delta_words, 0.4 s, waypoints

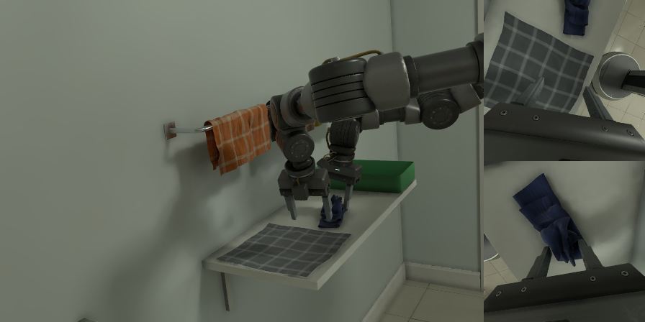R 215 481 1388, -17 98 12, -81 -21 55, 53. L 118 428 1161, 14 94 30, 92 0 -40, 76. Base. Camera 1339, -3 23 97, 99 12 0

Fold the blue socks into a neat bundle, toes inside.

R near 1 close 36 B500500500
